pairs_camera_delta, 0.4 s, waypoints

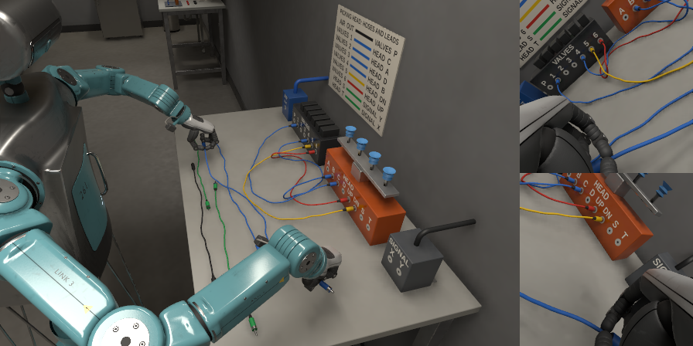R 129 241 779, 0 80 60, 79 -37 50, 0, tips 17 37 106, 19 53 107, 7 45 63. L -183 -76 1202, -1 80 60, -94 20 -28, 0, tips 17 -38 106, 20 -53 108, 7 -45 63. Base. Camera 716, 0 -80 -60

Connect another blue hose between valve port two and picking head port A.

R: position x=-64 y=+7 z=-15 rotation rx=+0.0 ry=+1.0 rz=+1.0 thumb thumb_x=+1 thumb_y=+11 thumb_z=-5 index index_x=+2 index_y=-10 index_z=-6 middle middle_x=+0 middle_y=+0 middle_z=+0 | L: position x=+0 y=-3 z=-2 thumb thumb_x=+1 thumb_y=-5 thumb_z=-2 index index_x=+1 index_y=+5 index_z=-3 middle middle_x=+0 middle_y=+0 middle_z=+0 | base forward=+0 left=+0 turn_left=+0.0
